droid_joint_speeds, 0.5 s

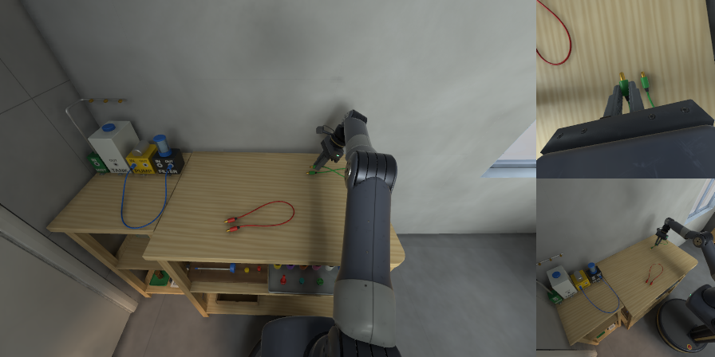R joints 11 70 23 25 94 -105, 708 -23 86, -4 44 -90, 100 9 0, 14. Torso joints 468. Base. Camera 24 157 658, 72 3 -69, 4 -100 0

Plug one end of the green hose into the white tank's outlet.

[0.00, 0.00, 0.01, 0.00, 0.00, 0.00, 1.00, 0.000, 0.000, 0.017, 0.000]
